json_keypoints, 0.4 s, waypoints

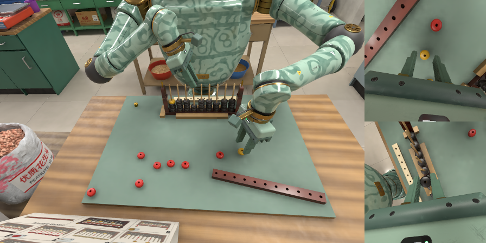R 343 -29 166, 7 41 -91, 98 -17 0, 23. L 528 128 61, 6 -17 -98, -94 -34 0, 36. Base. Camera 902 6 563, -68 -11 -73, -8 99 -8
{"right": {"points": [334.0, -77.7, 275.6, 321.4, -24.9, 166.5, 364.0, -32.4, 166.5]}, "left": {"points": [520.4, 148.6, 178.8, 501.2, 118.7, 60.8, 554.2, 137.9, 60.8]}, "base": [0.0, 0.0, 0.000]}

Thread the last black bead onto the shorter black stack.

{"right": {"points": [332.9, -77.7, 223.8, 331.9, -26.9, 114.6, 351.6, -30.4, 114.7]}, "left": {"points": [520.0, 149.1, 153.3, 500.9, 119.3, 35.3, 553.9, 138.5, 35.3]}, "base": [-0.6, 0.0, 0.000]}
